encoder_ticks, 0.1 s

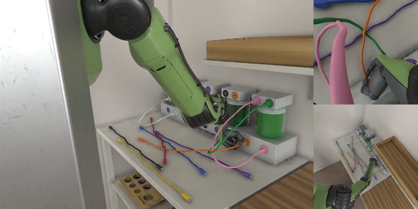R joints 22 27 58 -71 -70, 475 -516 41, -21 -83 -52, 47 38 -80, 0, tips 18 35 106, 19 56 108, 6 44 74, -10 40 66. Torso joints 879. Base. Camera -451 -273 508, 95 11 -28, 9 -99 -6
2300,2350,2705,1240,1254,0,18,35,106,19,56,108,6,44,74,-10,40,66,879,0,0,2048

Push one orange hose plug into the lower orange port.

2301,2350,2704,1241,1253,0,17,37,106,19,53,108,6,44,73,-10,40,66,879,0,0,2048
